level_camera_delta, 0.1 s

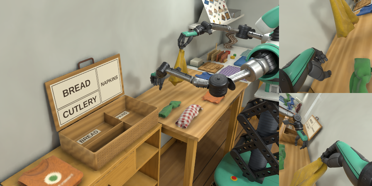R 285 566 1750, -43 89 -13, -85 -45 -28, 0, tips 16 43 124, 24 49 125, 4 50 127, -13 47 122, -28 49 109. L 126 764 1555, -3 99 15, 17 16 -97, 35, tips 15 -22 125, 21 -72 125, 4 -72 125, -12 -72 122, -28 -74 109. Base. Camera 1712, 0 46 89, 100 0 0

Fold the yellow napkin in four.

R481476486498497507500t502521490i496489495m501491495r500500500l500500500 L491496488502503501499t500500500i500500500m500499500r500500500l500500500 B500500500
